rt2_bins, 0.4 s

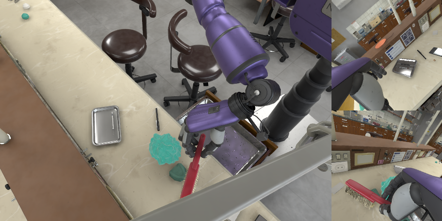R 816 2 112, 17 21 -96, 70 -71 -3, 17, tips 26 59 217, 36 103 219, 7 100 219, -22 97 213, -48 100 192. L 673 738 215, 0 0 -100, -100 0 0, 168, tips 26 19 216, 37 -183 218, 7 -183 219, -22 -184 213, -49 -181 180. Camera 1130 216 945, -32 -44 -84, -83 55 2

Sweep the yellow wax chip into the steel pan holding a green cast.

0 147 135 127 129 128 138 252 128 128 128 128 128 128 128 128 128 128 128 128 128 128 128 128 128 128 128 128 128 0 128 128 128 128 128 128 128 128 128 128 128 128 128 128 128
